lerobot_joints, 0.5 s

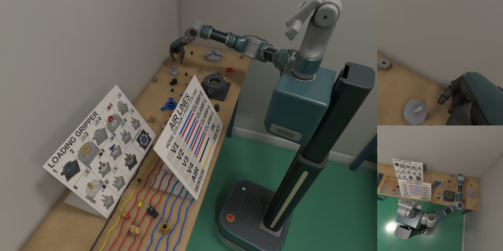R joints 66 41 -50 63 55 -65 13, 728 -312 100, 0 1 -100, 100 1 0, 22, tips 15 21 124, 15 74 125, 6 44 74, -10 40 65, -21 39 59. Torso joints 662. Base. Camera 45 758 884, 34 -59 -73, -87 -49 0
{"j1.pos": 65.9, "j2.pos": 41.2, "j3.pos": -50.4, "j4.pos": 62.8, "j5.pos": 55.4, "j6.pos": -64.6, "j7.pos": 13.3, "grip.pos": 23, "thumb_x.pos": 15.2, "thumb_y.pos": 21.5, "thumb_z.pos": 123.9, "index_x.pos": 15.1, "index_y.pos": 73.6, "index_z.pos": 125.1, "middle_x.pos": 6.2, "middle_y.pos": 43.7, "middle_z.pos": 73.6, "ring_x.pos": -10.0, "ring_y.pos": 40.3, "ring_z.pos": 65.5, "little_x.pos": -21.3, "little_y.pos": 38.7, "little_z.pos": 59.5, "t1.pos": 661.7, "forward.pos": 0.0, "left.pos": 0.0, "turn_left.pos": 0.0}

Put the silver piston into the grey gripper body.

{"j1.pos": 66.5, "j2.pos": 38.3, "j3.pos": -51.5, "j4.pos": 58.7, "j5.pos": 50.2, "j6.pos": -63.5, "j7.pos": 18.9, "grip.pos": 17, "thumb_x.pos": 15.4, "thumb_y.pos": 23.7, "thumb_z.pos": 124.4, "index_x.pos": 15.4, "index_y.pos": 69.6, "index_z.pos": 125.6, "middle_x.pos": 6.3, "middle_y.pos": 43.6, "middle_z.pos": 73.0, "ring_x.pos": -10.0, "ring_y.pos": 40.3, "ring_z.pos": 64.9, "little_x.pos": -20.8, "little_y.pos": 38.7, "little_z.pos": 58.8, "t1.pos": 661.7, "forward.pos": 0.0, "left.pos": 0.0, "turn_left.pos": 0.0}
